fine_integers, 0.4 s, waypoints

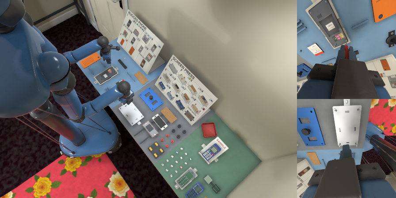R 367 -271 135, 0 0 -100, -99 -15 1, 0. L 460 108 101, 0 0 -100, 59 81 0, 14. Base. Camera 151 -775 1407, 25 31 -92, 79 -62 0
36723,-27100,13524,23811,-20393,-9,0,46020,10781,10109,9768,29856,8,1378,0,0,0

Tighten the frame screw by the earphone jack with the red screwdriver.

36709,-27092,13533,23812,-20395,-8,38,46079,10686,9640,9795,29845,9,48,5,-15,1
